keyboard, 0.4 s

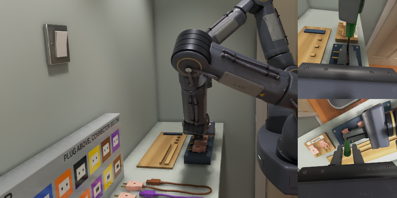R 189 258 1174, 0 100 0, -57 0 -82, 24. L 188 351 1170, 23 40 89, 97 0 -25, 4. Base. Camera 417, -1 18 98, 100 5 0

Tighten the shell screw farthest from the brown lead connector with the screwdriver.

R> w1 q27 x24 L> z2
